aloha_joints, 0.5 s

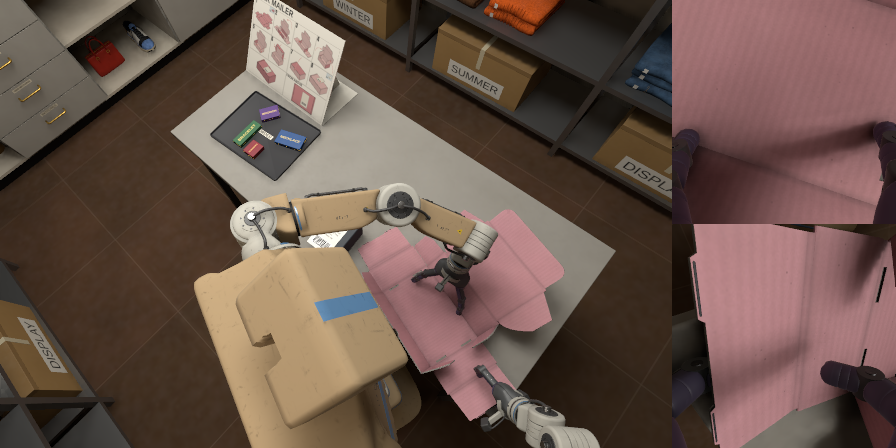R joints 86 49 -110 108 -47 4 54, 344 -211 19, -2 42 -91, -4 90 42, 49, tips 0 -33 130, 0 32 131. L joints 87 -11 -120 47 -68 38 84, 370 40 16, -35 -15 -93, -39 92 0, 126, tips 0 76 146, 0 -73 147. Torso joints 494. Base. Camera 85 -104 1125, 11 40 -91, 88 -46 -9
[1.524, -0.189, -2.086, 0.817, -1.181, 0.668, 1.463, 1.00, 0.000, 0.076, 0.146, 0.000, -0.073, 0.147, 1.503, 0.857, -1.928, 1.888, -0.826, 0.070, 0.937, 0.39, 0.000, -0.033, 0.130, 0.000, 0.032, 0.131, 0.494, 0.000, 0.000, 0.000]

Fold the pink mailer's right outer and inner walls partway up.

[1.507, -0.198, -2.101, 0.806, -1.172, 0.664, 1.460, 0.93, 0.000, 0.062, 0.150, 0.000, -0.058, 0.151, 1.493, 0.887, -1.909, 1.892, -0.794, 0.113, 0.916, 0.38, 0.000, -0.032, 0.130, 0.000, 0.032, 0.131, 0.493, 0.000, 0.000, 0.001]
